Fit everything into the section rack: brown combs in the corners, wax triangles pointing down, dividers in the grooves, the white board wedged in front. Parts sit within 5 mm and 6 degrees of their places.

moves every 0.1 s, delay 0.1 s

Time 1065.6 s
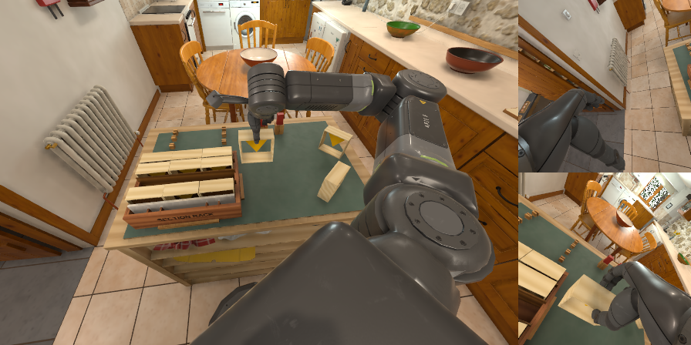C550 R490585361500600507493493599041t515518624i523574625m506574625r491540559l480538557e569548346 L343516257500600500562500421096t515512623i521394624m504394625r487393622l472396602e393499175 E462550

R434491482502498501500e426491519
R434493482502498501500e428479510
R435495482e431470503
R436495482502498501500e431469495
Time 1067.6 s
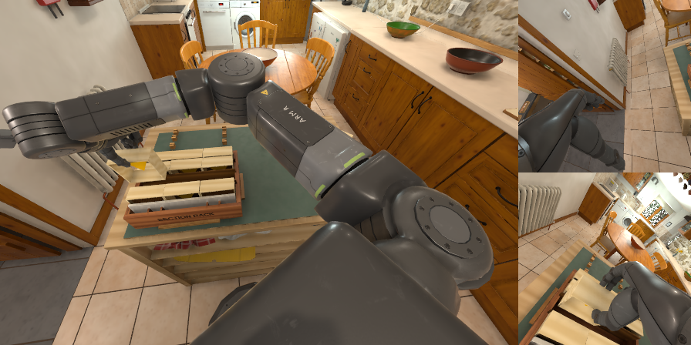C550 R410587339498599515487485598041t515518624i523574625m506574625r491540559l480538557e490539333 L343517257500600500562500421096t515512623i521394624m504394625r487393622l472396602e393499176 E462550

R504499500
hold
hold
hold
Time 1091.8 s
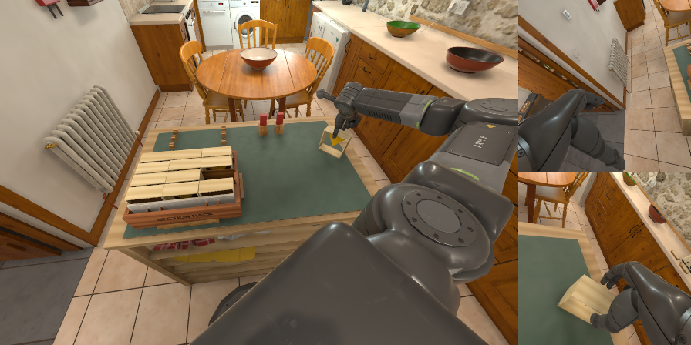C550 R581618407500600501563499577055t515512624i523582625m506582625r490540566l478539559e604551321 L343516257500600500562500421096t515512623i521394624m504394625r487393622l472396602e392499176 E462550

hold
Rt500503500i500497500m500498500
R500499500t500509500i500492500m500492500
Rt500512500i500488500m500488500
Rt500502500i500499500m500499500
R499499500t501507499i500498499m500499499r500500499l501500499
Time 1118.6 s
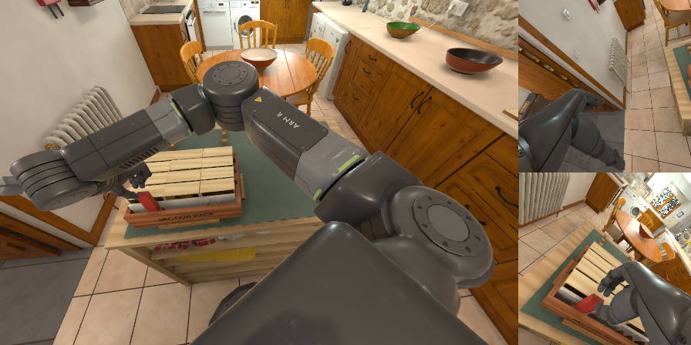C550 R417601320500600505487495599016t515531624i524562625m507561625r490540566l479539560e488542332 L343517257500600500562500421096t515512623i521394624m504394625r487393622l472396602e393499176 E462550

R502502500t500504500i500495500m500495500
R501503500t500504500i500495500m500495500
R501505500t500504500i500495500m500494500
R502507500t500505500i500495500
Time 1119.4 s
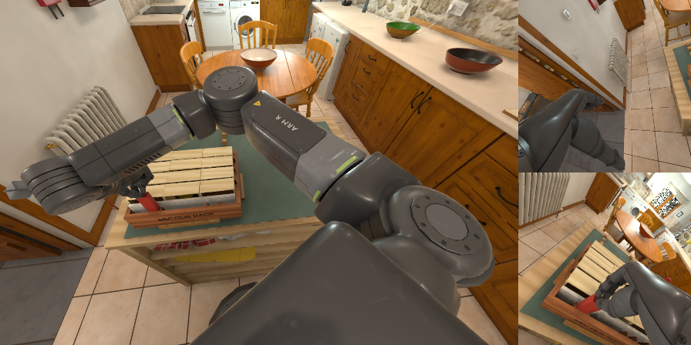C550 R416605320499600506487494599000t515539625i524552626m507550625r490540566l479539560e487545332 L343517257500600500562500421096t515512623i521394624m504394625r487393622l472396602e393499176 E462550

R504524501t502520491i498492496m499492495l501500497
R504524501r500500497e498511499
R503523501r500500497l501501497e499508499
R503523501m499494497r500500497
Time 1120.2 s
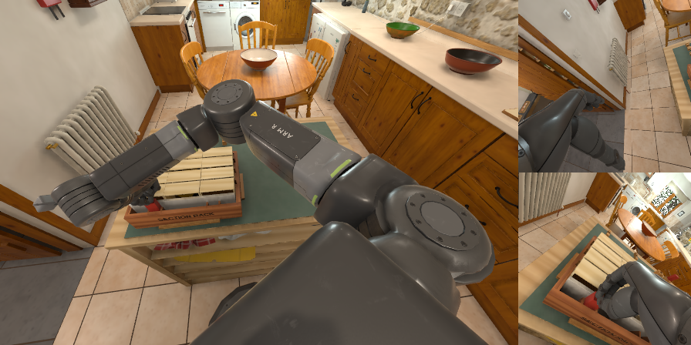C550 R416615321499600506487494599000t515542623i523549623m505547623r490540559l479540553e486550333 L343517257500600500562500421096t515512623i521394624m504394625r487393622l472396602e393499176 E462550

hold
Rl500501499
Rr499501499l500501499
R503507502t502514494i499497499m500497498r499501500l500501500
R503494502t501502498i501506501m501507501r500499502l501499502
R509478509t500488501i501515502m501514501r500499506l501498506
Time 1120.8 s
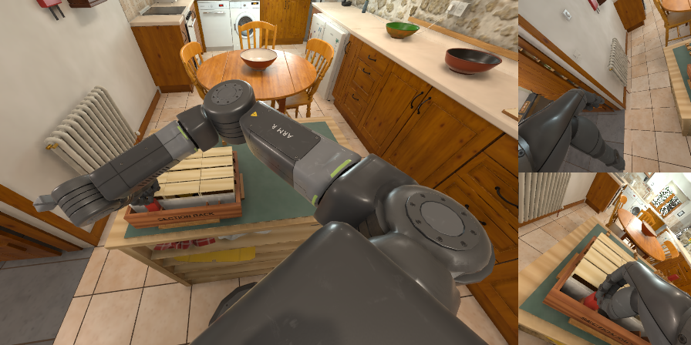C550 R416615321499600506487494599000t515542623i523549623m506547623r490541557l478541551e486550333 L343517257500600500562500421096t515512623i521394624m504394625r487393622l472396602e393499176 E462550

R518462521t499482502i501515502m500518502l501498507
R531459532t499484502i500513501m500515502r500500504l500499505e537473524
R540466541499500500500m500508501r500500502e547477527
R545476547r500500502l500500501e555483527
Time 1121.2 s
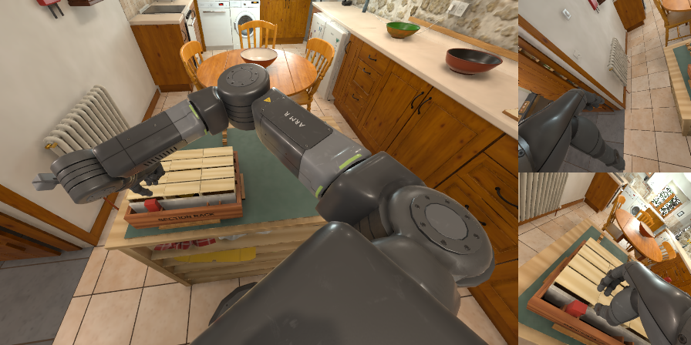C550 R425601329500600505487495599026t515526624i524567626m506568626r490540563l479539559e501540341 L343517257501600500562500421096t515512623i521394624m504394625r487393622l472396602e394499176 E462550

R546482551r500500502l500500501e558489524
R547487552r500500502e558492519
R547489552499500500500e560495515
R547491551e560500511
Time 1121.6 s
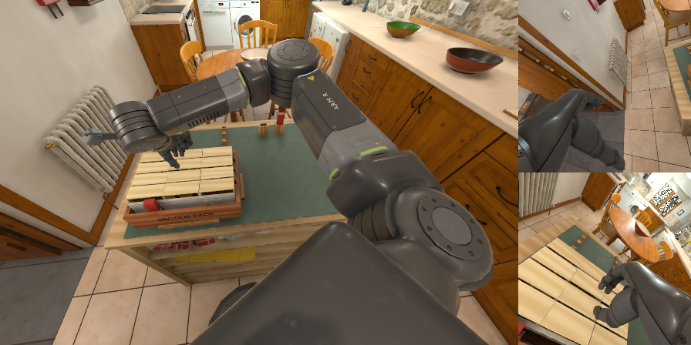C550 R441595347500600504487496599029t515524625i524569626m506569626r490540565l479539560e518537348 L343516257500600500562500421096t515512623i521394624m504394625r487393622l472396602e393499176 E462550

R547493550e556500506
R547495551
R548496552
R548497552499500500500
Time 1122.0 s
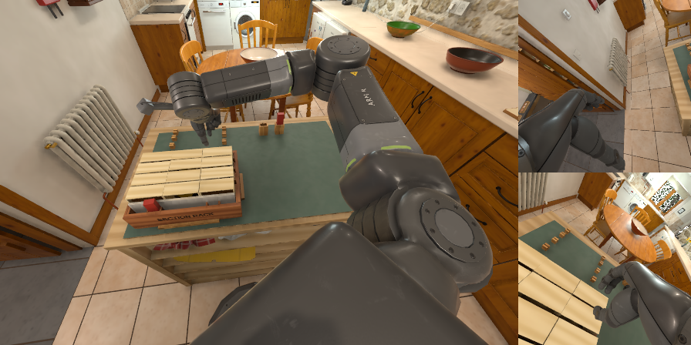C550 R461592370500600503487497599029t515524625i524569626m506569626r490540566l479539560e546538350 L343516257500600500562500421096t515512623i521394624m504394625r487393622l472396602e393499175 E462550

R548499552e545505494
R547500551e537504493
R547501551e534505492
R547503551500500500500e527507493
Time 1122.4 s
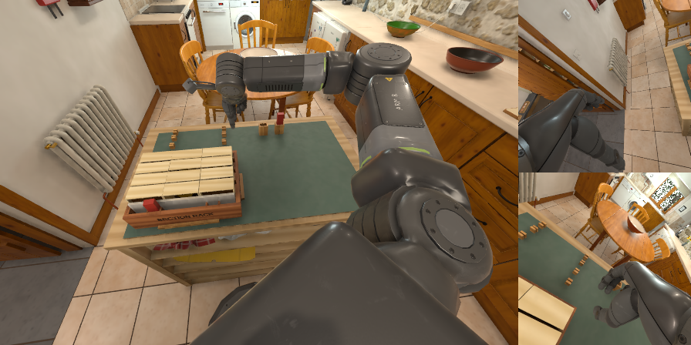C550 R480592391500600502487498599029t515524625i524569626m506569626r490540566l479539560e562540348 L343516257500600500562500421096t515512623i521394624m504394625r487393622l472396602e393499175 E462550

R547505551e524508493
R546506551500500500500e518507494
R546508551e512507496
R545510550500500500500e506507498
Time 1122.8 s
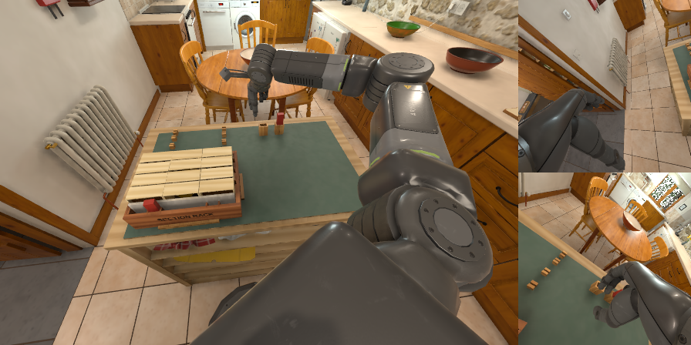C550 R496595410500600501487499599029t515524625i524569626m506569626r490540566l479539560e569543346 L343516257500600500562500421096t515512623i521394624m504394625r487393622l472396602e393499175 E462550

R545512550e500508501
R543517547500500500500e494510503
R539523543500500500500e487511506
R531526534
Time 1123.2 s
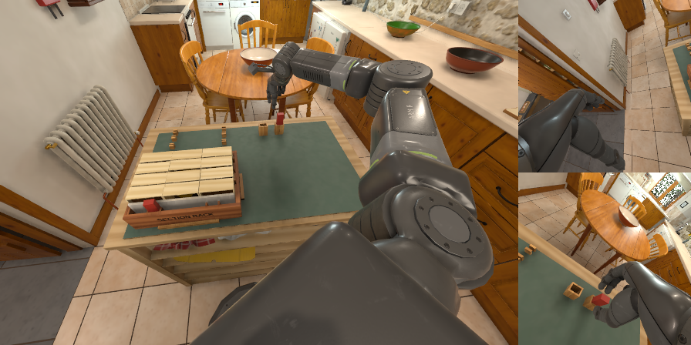C550 R514600430500600500487500599029t515524625i524569626m506569626r490540566l479539560e569546346 L343516257500600500562500421096t515512623i521394624m504394625r487393622l472396602e392499175 E462550

R520526523
R509520511
R502510503
hold
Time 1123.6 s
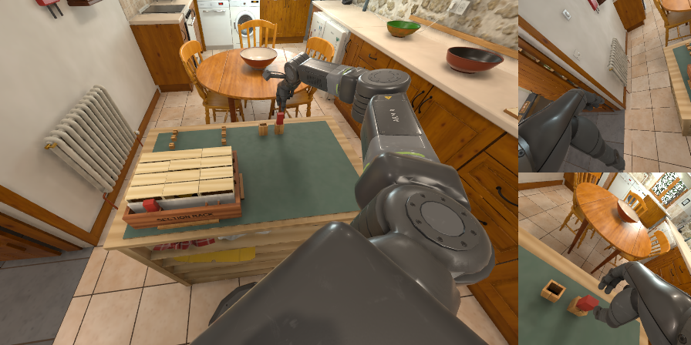C550 R523610441500600500487500599029t515524625i524569626m506569626r490540566l479539560e564550348 L343516257500600500562500421096t515512623i521394624m504394625r487393622l472396602e393499175 E462550

hold
hold
hold
hold
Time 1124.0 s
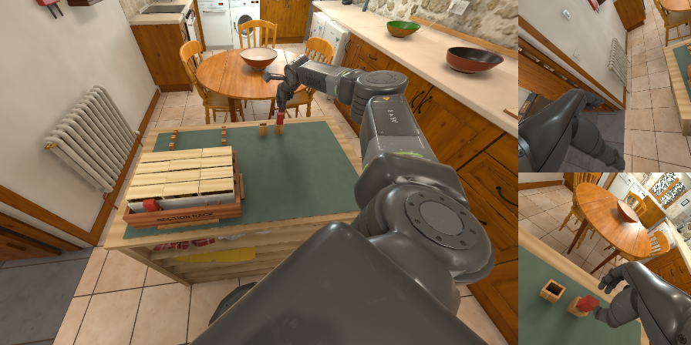C550 R523611441500600500487500599029t515524625i524569626m506569626r490540566l479539560e563551348 L343516257500600500562500421096t515512623i521394624m504394625r487393622l472396602e393499175 E462550

hold
R499498498
hold
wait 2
R501507499
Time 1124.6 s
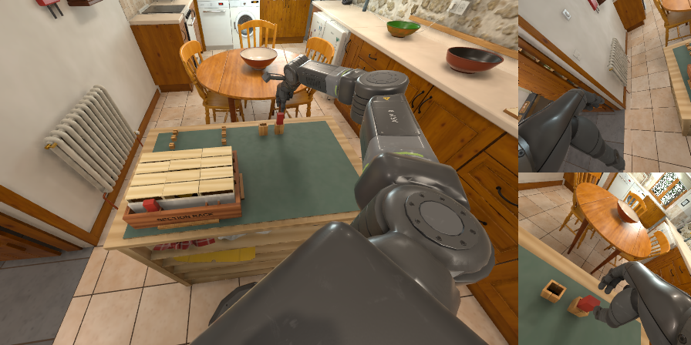C550 R523611441500600500487500599029t515524625i524569626m506569626r490540566l479539560e564551348 L343516257500600500562500421096t515512623i521394624m504394625r487393622l472396602e393499175 E462550

R501515499
R500522499
R500522499500499500500
R500521499
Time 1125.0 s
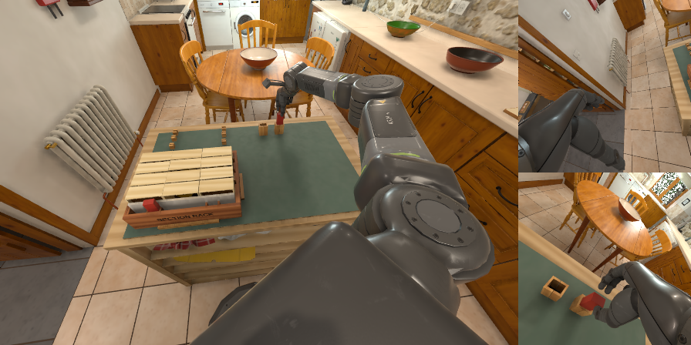C550 R523617441500600500487500599029t515524625i524569626m506569626r490540566l479539560e563553348 L343516257500600500562500421096t515512623i521394624m504394625r487393622l472396602e393499175 E462550

R500519499
R499514499
R500509499
R500504499
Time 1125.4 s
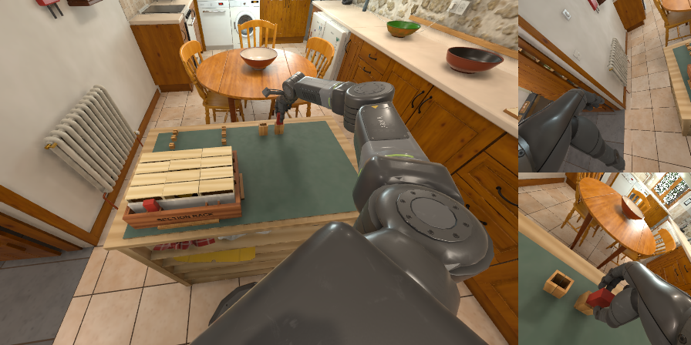C550 R523625441500600500486500599029t515524625i524569626m506569626r490540566l479539560e561557348 L343516257500600500562500421096t515512623i521394624m504394625r487393622l472396602e393499175 E462550

R500501499
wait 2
Rt500506500i500494500m500494500
hold
Rt500506500i500494500m500494500
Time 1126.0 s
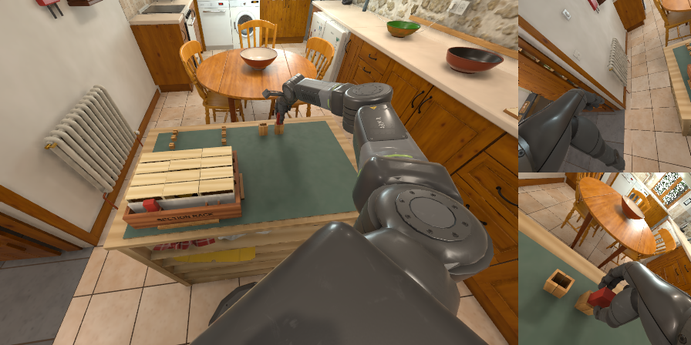C550 R523626441500600500486500599027t515526625i524567626m506567626r490540566l479539560e561557348 L343516257500600500562500421096t515512623i521394624m504394625r487393622l472396602e393499175 E462550

Rt500505500i500494500m500494500
Rt500505500i500494500m500494500
Rt500501499i499498499m500499499
Rt501515495i498494497m500494496r500500499l500500499
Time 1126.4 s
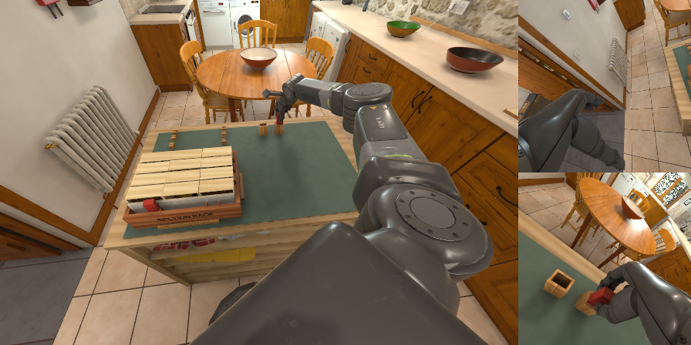C550 R523625441500600500486500599015t515530625i524560626m506560626r490540566l479539560e561557348 L343516257500600500562500421096t515512623i521394624m504394625r487393622l472396602e393499175 E462550

Rt503528489i498488495m499489494r500500497l501500497
Rt505535484i497483493m499484492
Rr500500497l501501497
Rr500500497l501500497
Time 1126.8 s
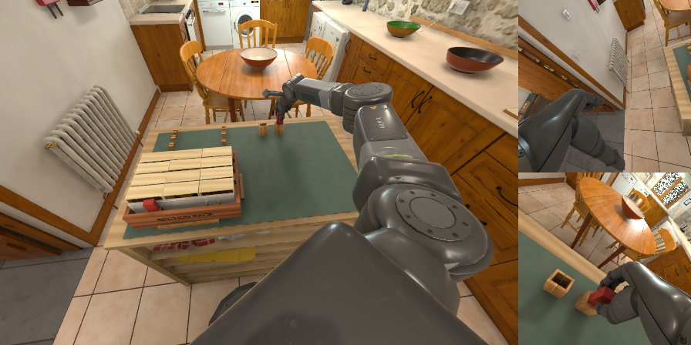C550 R523626441500600500486500599012t515533624i523560625m507560625r490540563l479539557e561557348 L343516257500600500562500421096t515512623i521394624m504394625r487393622l472396602e393499175 E462550

Rt504533485r500500497l500500498
Rr500500497l500500498
hold
Rr500501497l500501498
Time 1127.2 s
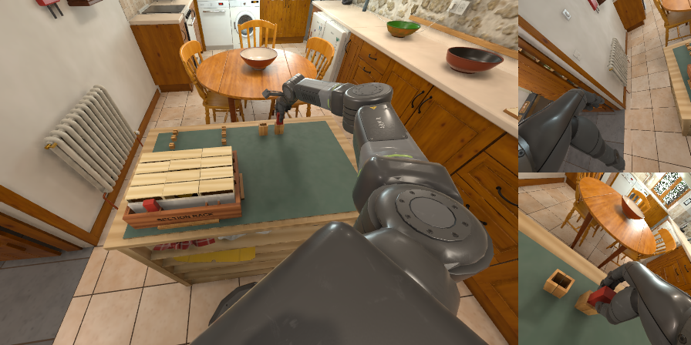C550 R523626441500600500486500599012t515533624i523560625m507560625r490540559l479540553e561557348 L343516257500600500562500421096t515512623i521394624m504394625r487393622l472396602e393499175 E462550

Rl502498503
Rl502498503
Rl502498503
Rl502498503
Rm498484492l502498503
Rl502498503
hold
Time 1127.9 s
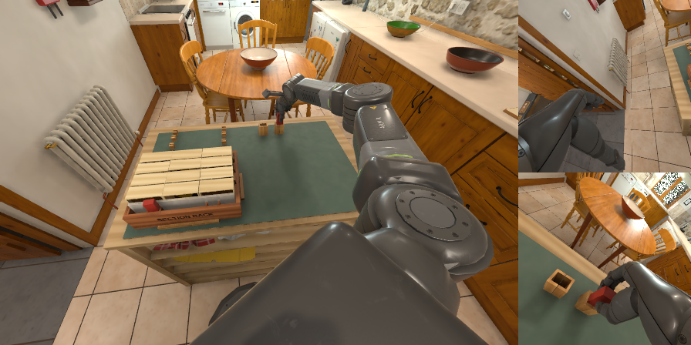C550 R523626441500600500486500599012t515533624i523560625m507560625r491541558l481535559e561557348 L343516257500600500562500421096t515512623i521394624m504394625r487393622l472396602e393499175 E462550

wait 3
R501487499
R501474499e506486499
R500455499
R500445497
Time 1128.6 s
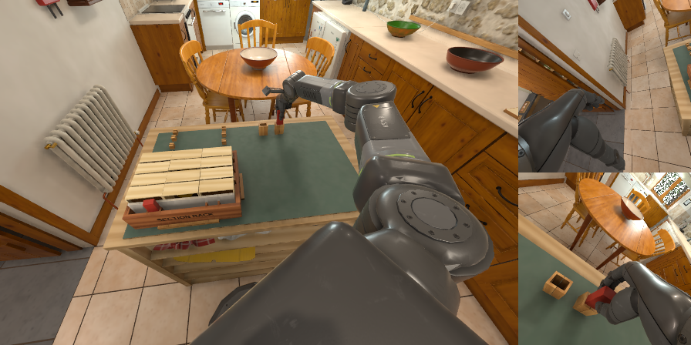C550 R523621441500600500486500599012t515533624i523560625m507560625r491541557l482535559e562555348 L343516257500600500562500421096t515512623i521394624m504394625r487393622l472396602e393499175 E462550

R495438490500500501500
R490441479
R481454462499500502500e525480489
R475469448
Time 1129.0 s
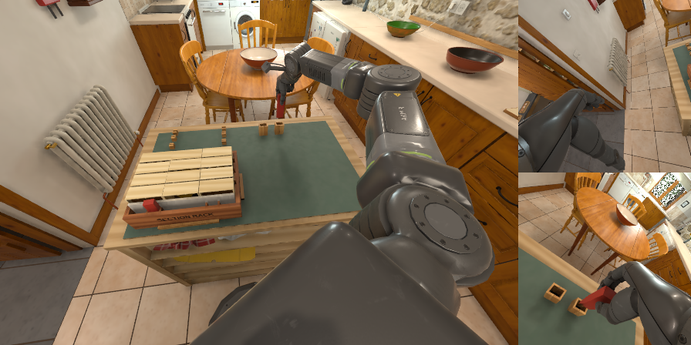C550 R521599437499600500486499599012t515533624i523560625m507560625r491541557l482535559e568547346 L343516257500600500562500421096t515512623i521394624m504394625r487393622l472396602e393499175 E462550

R470481439499500502500
R468486437499500502500
R467490436499500503500
R466492436499500503500
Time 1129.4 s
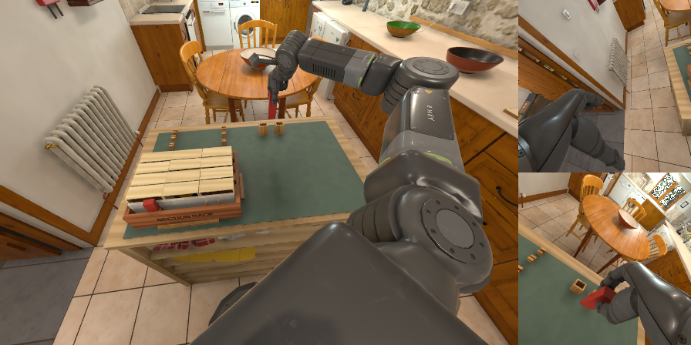C550 R508589412496600500486499599012t515533624i523560625m507560625r491541557l482535559e579543341 L343516257500600500562500421096t515512623i521394624m504394625r487393622l472396602e392499175 E462550

R467495437499500503500e502494498
R466495436
R467497436498500502500
R466498436498500503500
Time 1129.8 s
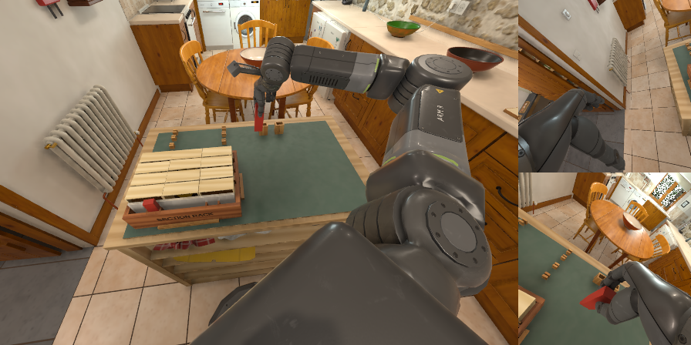C550 R497587390493600500486499599012t515533624i523560625m507560625r491541557l482535559e579541341 L343516257500600500562500421096t515512623i521394624m504394625r487393622l472396602e393499175 E462550

R467500436
R466501436499500502500
R467502436499500502500e463488513
R467503437498500503500
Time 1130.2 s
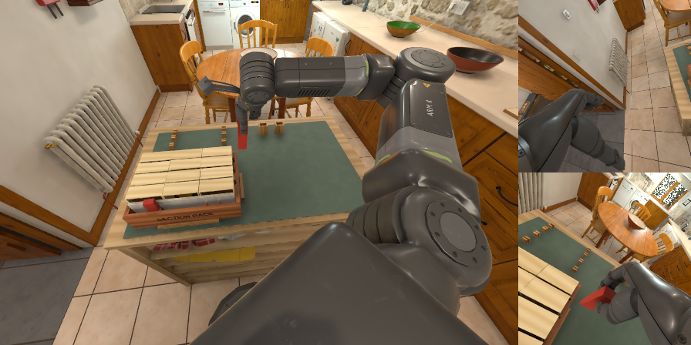C550 R484586365490599500487499599012t515533624i523560625m507560625r491541557l482535559e571539345 L343516257500600500562500421096t515512623i521394624m504394625r487393622l472396602e393499176 E462550

R467504436498500503500
R468506439
R471513444499500502500e439496508
R476520452e442502504
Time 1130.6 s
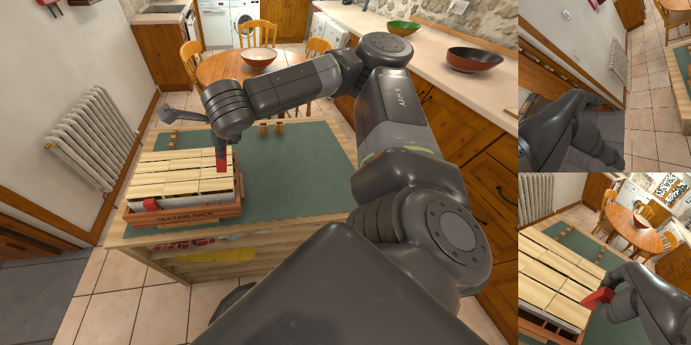C550 R469588336486599498487500599012t515533624i523560625m507560625r491541557l482535559e545535350 L343516257500600500562500421096t515512623i521394624m504394625r487393622l472396602e393499176 E462550

R486526470e462508503
R495527488
R502518499500500501500
R503507501
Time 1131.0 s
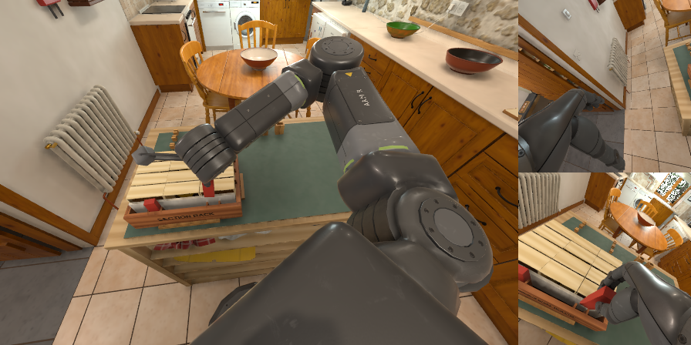C550 R464598326485599498487500599012t515533624i523560625m507560625r491541557l482535559e536538351 L343517257501600500562500421096t515512623i521394624m504394625r487393622l472396602e393499176 E462550

hold
hold
R500499500
hold
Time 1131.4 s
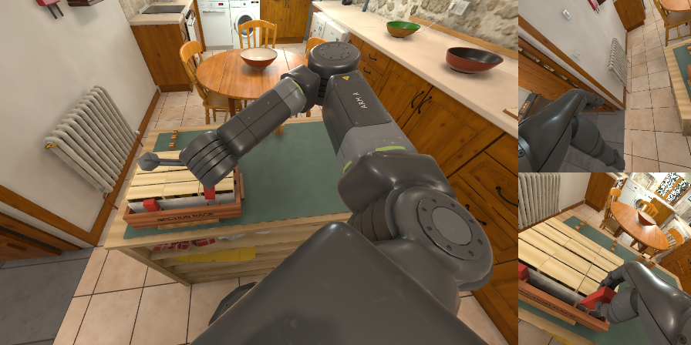C550 R464600326484599498487500599012t515533624i523560625m507560625r491541557l482535559e535539351 L343516257500600500562500421096t515512623i521394624m504394625r487393622l472396602e393499175 E462550

hold
R502499502
hold
hold
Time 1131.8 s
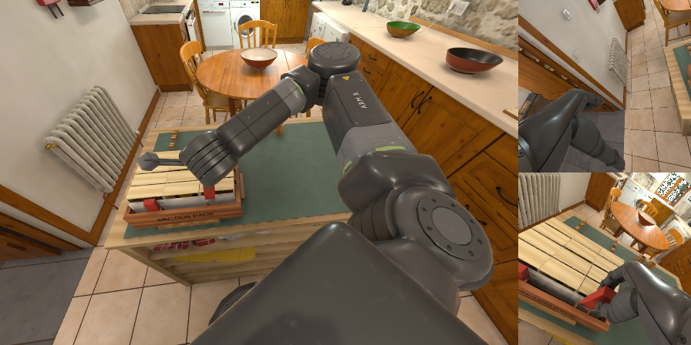C550 R464600326484599498487500599012t515533624i523560625m507560625r491541557l482535559e535539351 L343517257500600500562500421096t515512623i521394624m504394625r487393622l472396602e393499176 E462550

hold
R502506499500500501500
R502513498501501502500
R502515498
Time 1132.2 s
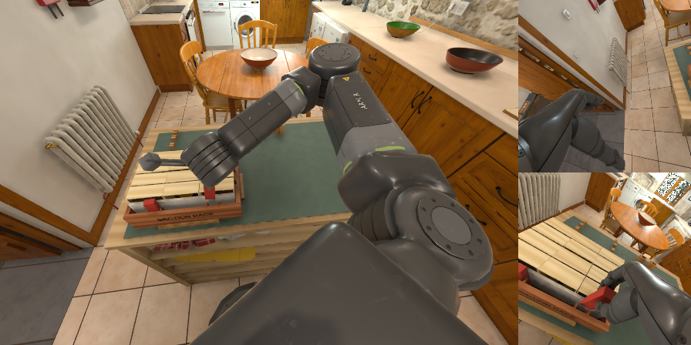C550 R464602326483599499487499599012t515533624i523560625m507560625r491541557l482535559e535541351 L343517257500600500562500421096t515512623i521394624m504394625r487393622l472396602e393499176 E462550

R502512499
R501508500
R502506500
R502504501
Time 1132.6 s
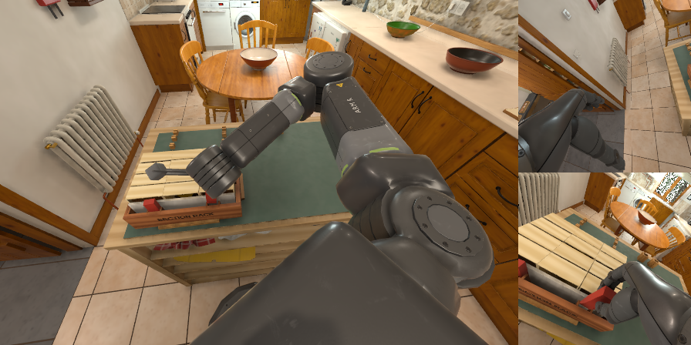C550 R464606326483598499488499599012t515533624i523560625m507560625r491541557l482535559e535544351 L343517257500600500562500421096t515512623i521394624m504394625r487393622l472396602e393499175 E462550

R503503501
R504502501
R505501500
R504502500
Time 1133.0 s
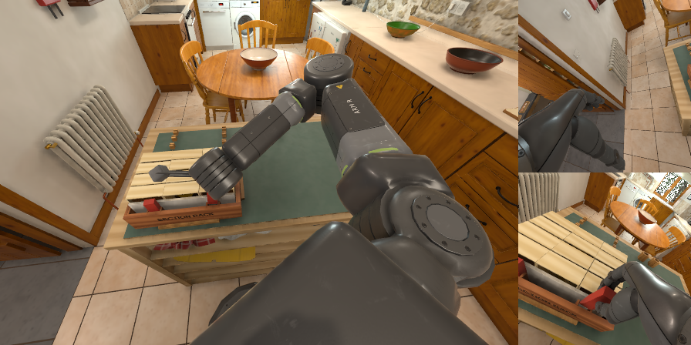C550 R465607326483598499488499599012t515533624i523560625m507560625r491541557l482535559e535545351 L343517257500600500562500421096t515512623i521394624m504394625r487393622l472396602e393499176 E462550

R501503500
R497504500500500497500
R493505500501500493500
R491508499501500490500
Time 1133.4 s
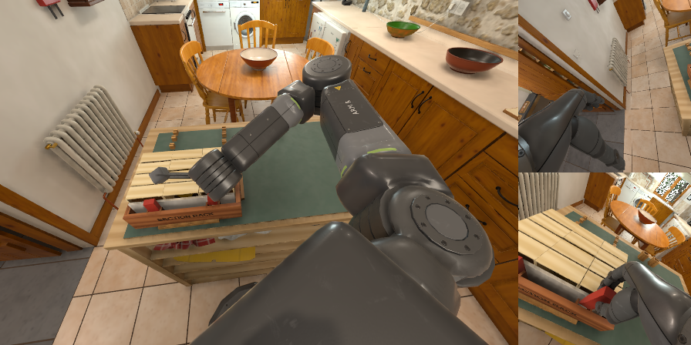C550 R464609326485599499488499599012t515533624i523560625m507560625r491541557l482535559e534545351 L343516257500600500562500421096t515512623i521394624m504394625r487393622l472396602e393499176 E462550

R491510499501500489500e472499497
R494512500501500492500e479500497
R497513501500500495500
R500514501
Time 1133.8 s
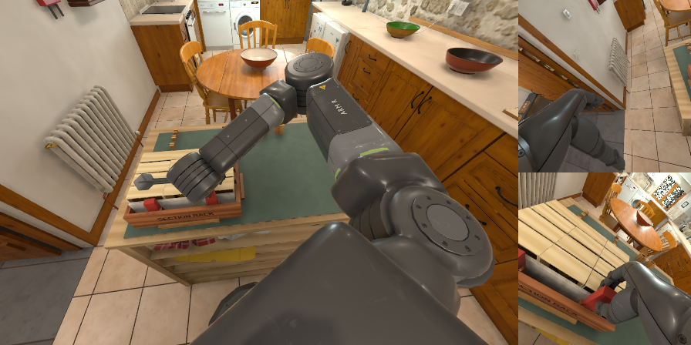C550 R461611327496600502488498599012t515533624i523560625m507560625r491541557l482535559e525544351 L343516257500600500562500421096t515512623i521394624m504394625r487393622l472396602e393499176 E462550

R502512500
R502509500
hold
hold
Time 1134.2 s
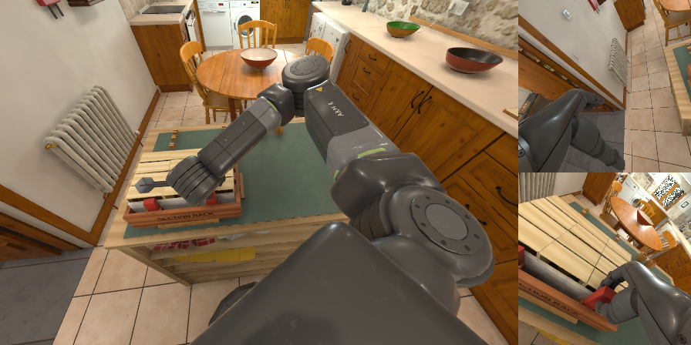C550 R461613327497600501488498599012t515533624i523560625m507560625r491541557l482535559e524545350 L343516257500600500562500421096t515512623i521394624m504394625r487393622l472396602e393499176 E462550

R501506500t503525490i498487495m499488494l500500501
Rt501509498i499496499m500496499
Rt500499500i500501500m500501500l501500500
R502503500t500499500i500501500m500501500l501500499
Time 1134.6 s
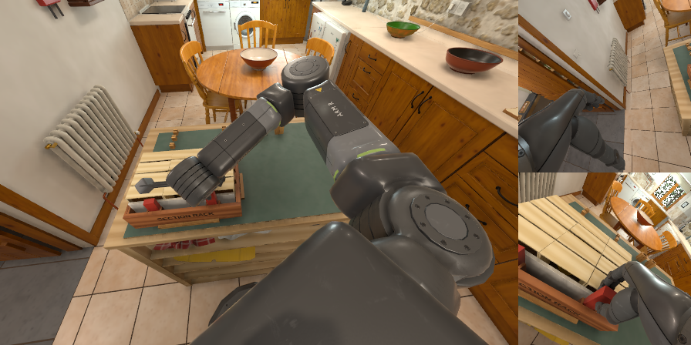C550 R461614326498600501488499599014t515532624i523561625m507561625r491541557l481534560e524546350 L343516257500600500562500421096t515512623i521394624m504394625r487393622l472396602e393499176 E462550

R502493500t500499500i500502500m500502500
R502482500t500499500i500502500m500502500
R501471500t500496500i500504500m500504500r500500502l500501500
R501467500t500496500m499504500
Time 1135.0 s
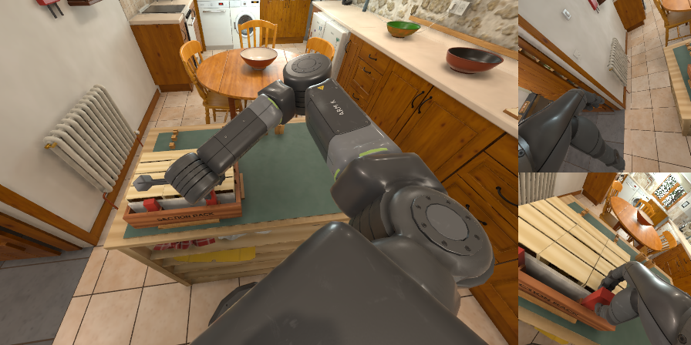C550 R462608326498600501488499599020t515529624i523564625m507564625r491541557l481534559e525543350 L343516257500600500562500421096t515512623i521394624m504394625r487393622l472396602e393499176 E462550

R500470500i501503500r499500505l500501500e501479497
R500478500l500501500e499478496
R500488500t501500500l500501500e500485498
R501496500r500500502l500501500
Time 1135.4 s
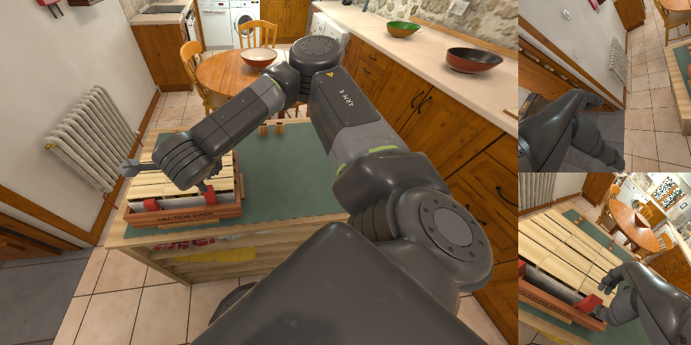C550 R461599326498600501488499599025t514526624i524567625m506567625r490541562l480536559e525537349 L343516257500600500562500421096t515512623i521394624m504394625r487393622l472396602e393499176 E462550

Rr500500502l500501500
Rr500500502l500501500
Rr500500502l500501500
Rr500500502l500501500
Rl500501500
R502499499l500501500
Rl500501500
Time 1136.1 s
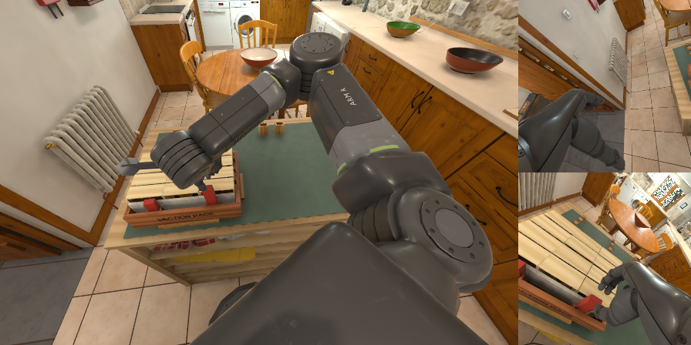C550 R461599326498600501488499599025t515526624i524567625m506567625r490541565l479537559e525536349 L343516257500600500562500421096t515512623i521394624m504394625r487393622l472396602e393499176 E462550

Rl500501500
hold
hold
R501502500t500505500i500495500m500496500
R501505500
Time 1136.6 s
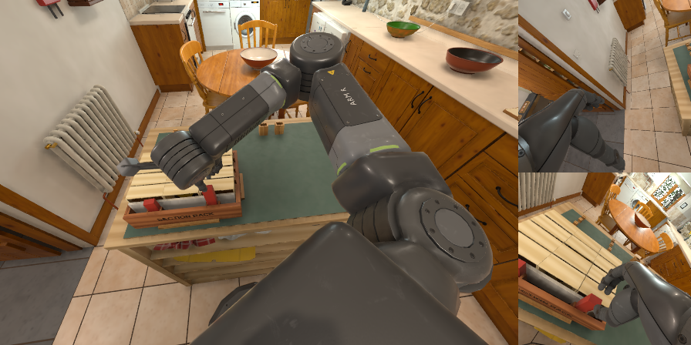C550 R461599326498600501488499599025t515527624i524567625m506567625r490541566l479539559e525536349 L343516257500600500562500421096t515512623i521394624m504394625r487393622l472396602e393499176 E462550

R501505500t500505500i500495500m500496500
R501504501t500504500i500495500m500496500
R501503501t500504500i500495500m500496500
R501503500t500504500i500495500m500496500
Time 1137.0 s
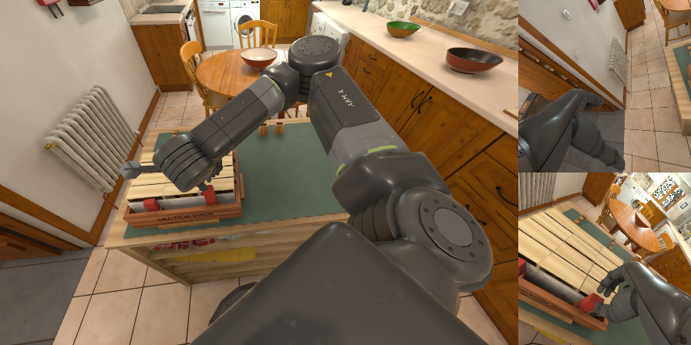C550 R461601326498600501488499599012t515533624i524560626m506561625r490541566l479539559e525537349 L343516257500600500562500421096t515512623i521394624m504394625r487393622l472396602e393499176 E462550

R501502500t500504500i500495500m500495500
R501503500t499504500i500494500m500495500
R501505500t499504500i500494500m500495500
R502507500t500505500m500495500
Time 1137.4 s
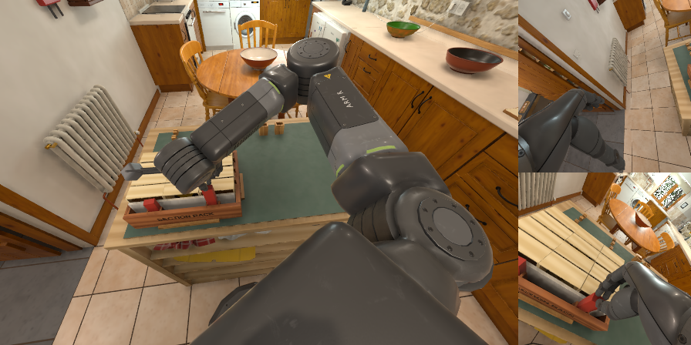C550 R461603326498600501488499599000t515538624i524552626m506554625r490541566l479539559e525538349 L343516257500600500562500421096t515512623i521394624m504394625r487393622l472396602e393499176 E462550

R502511499t500505500
R503517499t501506498i499497499m500498499
R503520501t502513495i498494497m499495498r500500497l501501498
R503521501t502518492i497491496m499492496
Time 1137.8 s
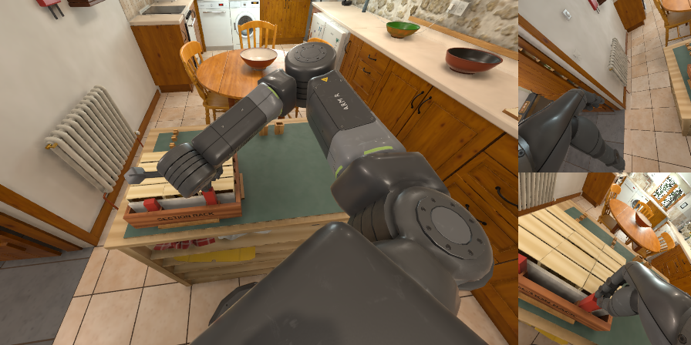C550 R461606326497600501488498599000t515542624i524550626m506551624r490541566l479539559e524540350 L343516257500600500562500421096t515512623i521394624m504394625r487393622l472396602e393499176 E462550

R503521501t503519492i497491496m499492496r500500497l501500497e496508500
R503521500r500500497l501500497e496509500
R503521500e497510501
R504521500t503517493r500500497l500500498
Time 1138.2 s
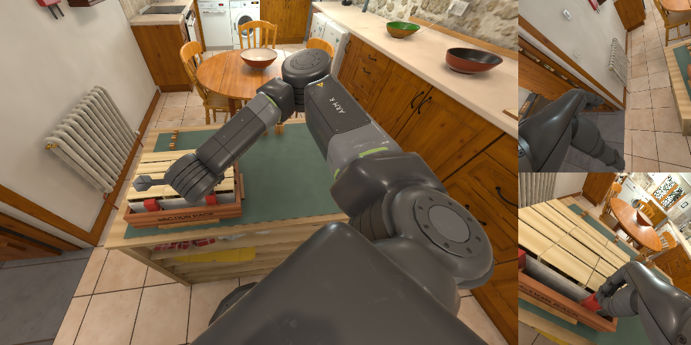C550 R461612326497600501488498599000t514544623i523549625m506550624r490541561l479539555e523543350 L343516257500600500562500421096t515512623i521394624m504394625r487393622l472396602e393499176 E462550

R503517500l500500498
R503516500r500501497l500500498
Rl500501498
Rr500501498
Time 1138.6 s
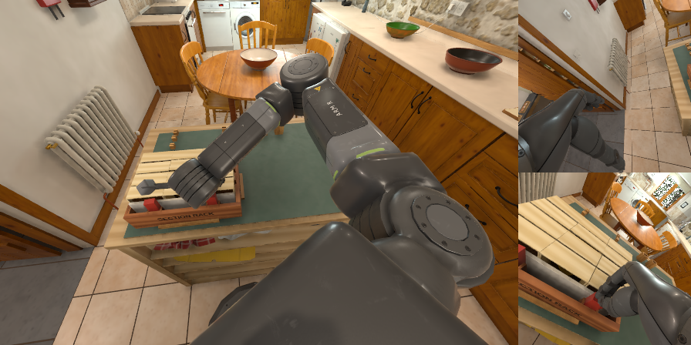C550 R461614327496600502488497599000t514544623i523549625m505550624r490541558l479539553e523545351 L343516257500600500562500421096t515512623i521394624m504394625r487393622l472396602e392499176 E462550

Rr500501498l500501499
Rl500501499
hold
R503508501t503512495i499495498m500496498
R503495501t501493500i502514502m501512501r500498502l500499501
R503478498t501472502i503530502m501526502r500498507l501498506
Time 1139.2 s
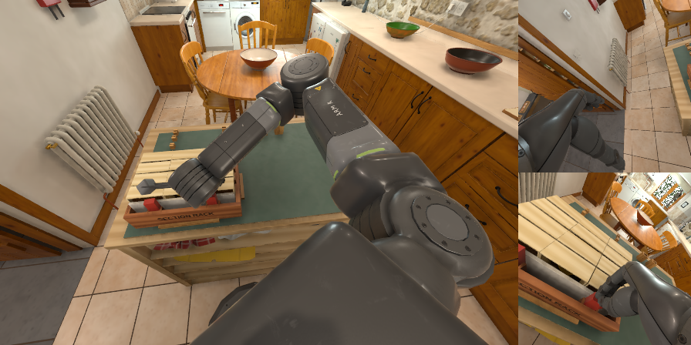C550 R461614327497600501488499599000t515544623i524552626m506553624r490542557l478541552e523544350 L343516257500600500562500421096t515512623i521394624m504394625r487393622l472396602e393499176 E462550

R502460495t500466502i501532500m500529501r500499505l501498507e502476498
R503453486t500472501i498517499m500522500r500500503e497461494
R504455476t500486499i498510498m500512499r500500502l500500503e489448487
R505464471t500495499e485452484
